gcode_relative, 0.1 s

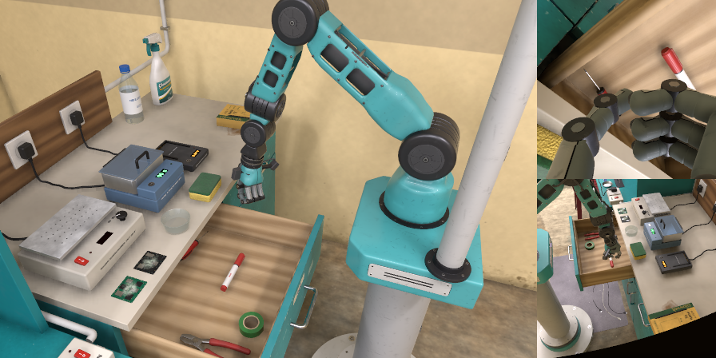R 466 0 167, 17 10 -98, -83 55 -9, 0, tips 0 0 122, 19 9 91, 0 10 91, -19 9 91. Camera 84 858 921, 27 -76 -59, -94 -34 0

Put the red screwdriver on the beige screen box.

G91 G1 X-3.4 Y17.3 Z-15.2 A-1.9 B-2.0 C3.0 S0.0
